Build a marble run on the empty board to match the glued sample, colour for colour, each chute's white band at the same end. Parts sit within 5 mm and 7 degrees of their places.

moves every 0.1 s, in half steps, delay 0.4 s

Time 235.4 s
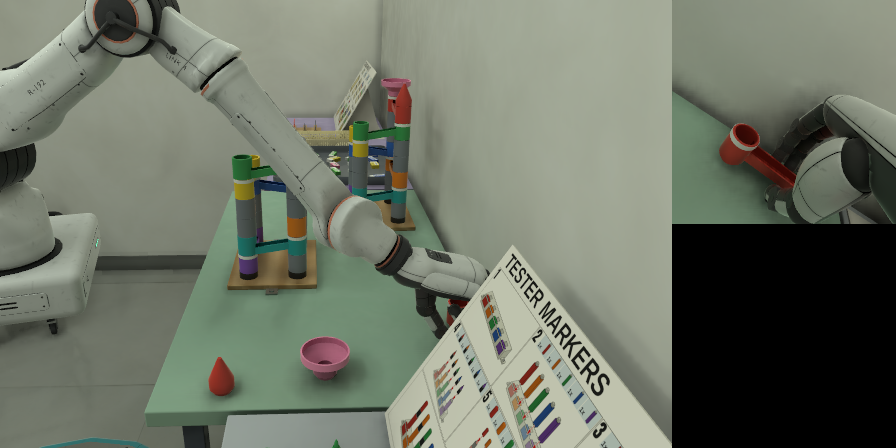C523 R554634444525597501597475503028t521544676i533593678m509593678r486557594l470556584e432510450

R490502501499500510500
R492502501501500510500t499494501
R492502499501500508500t499494501
R494500499499500508500
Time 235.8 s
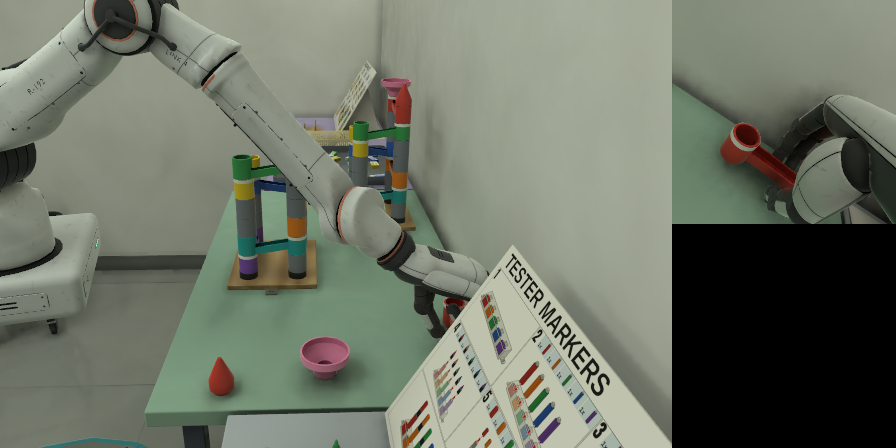C523 R552634445519598501598481503030t522542676i533593678m509593678r486557594l470556584e431509451

R496500500499500508500
R496500502499500508500
R496498502499500508500t500497501
R498496500499500510500t500498501
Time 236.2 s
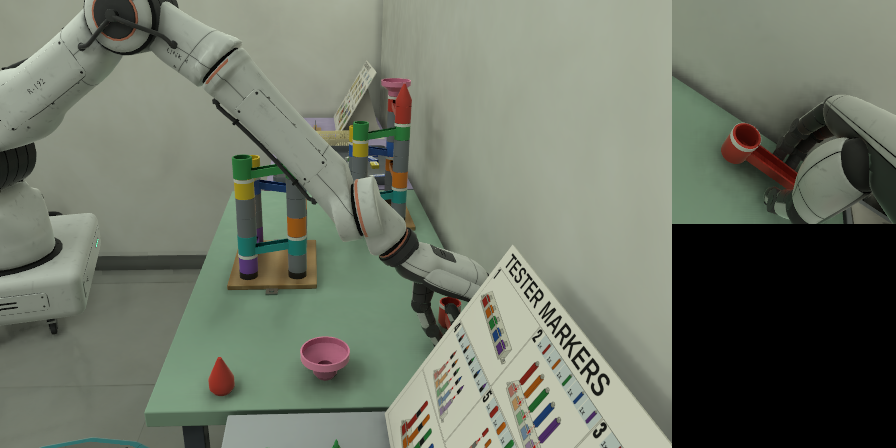C523 R551635445513599501599487503032t521540676i533593678m509593678r486557594l470556584e431510451

R500494500499498512500t500500501
R498494498499500512500t501503500
Rt501504499
hold
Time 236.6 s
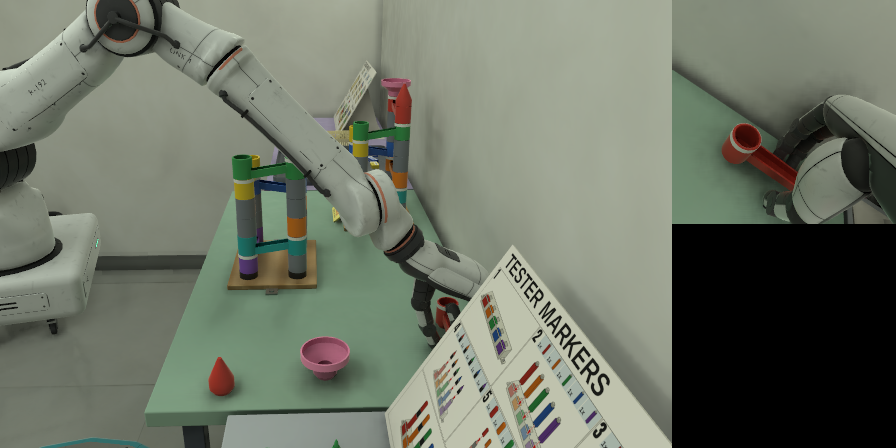C523 R550635445506600501600494503036t521535678i533593678m509593678r486557594l470556584e432511451

hold
hold
hold
hold
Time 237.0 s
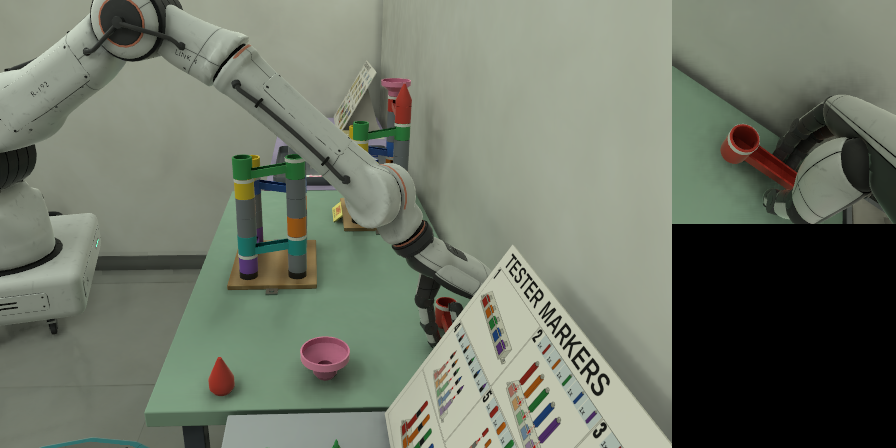C523 R550634444500600500600500503032t522540677i533593678m509593678r486557594l470556584e433512451

hold
R496498500500500502500
hold
R498498500500500500500
hold
Rt500501500i500498500m500499500
Rt500505500i500494500m500495500
R500500500i500493500m500495500
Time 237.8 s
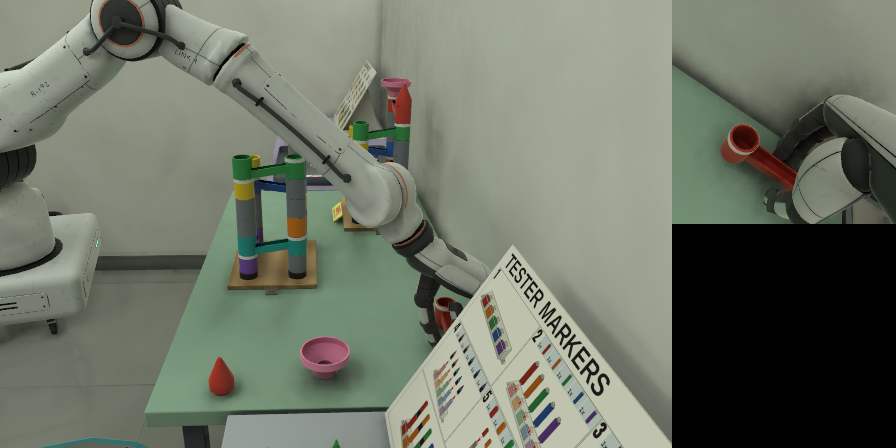C523 R550634444499600500600501503032t522540677i533593678m509593678r486557594l470556584e433512451

R502500502t500505500i500493500m500495500
R502500502t500505500i500493500m500495500
R500500502498500498500t499500500i500498499m500495500
R500500500m500494500
